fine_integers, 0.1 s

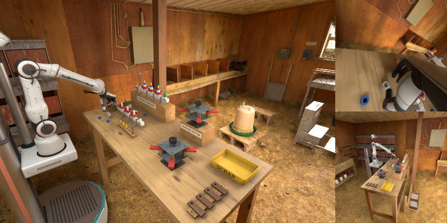R 520 173 917, 2 2 -100, 70 72 3, 26, tips 23 33 154, 23 99 156, 9 62 105, -14 57 94, -30 55 84. Base. Camera 76 -1236 1522, 56 72 -41, 79 -61 0
52017,17288,91661,11771,28987,497,2571,2311,3346,15450,2348,9910,15637,861,6184,10537,-1422,5665,9394,-2995,5503,8445,0,0,0

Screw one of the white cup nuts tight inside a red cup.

51981,17473,90295,11684,29034,613,2611,2307,3379,15515,2368,9906,15593,861,6229,10528,-1437,5672,9413,-2951,5502,8444,3,3,1
